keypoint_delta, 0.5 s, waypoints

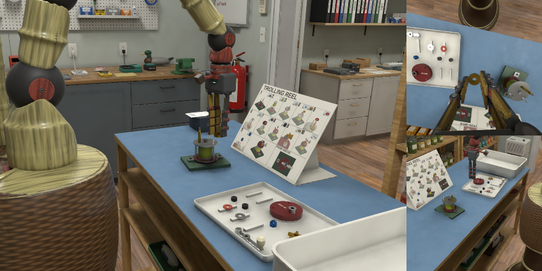R 56 354 1190, 0 100 -1, -65 1 76, 29. Camera 553, 1 30 95, 100 -2 0

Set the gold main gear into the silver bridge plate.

R441513687500501512497500493
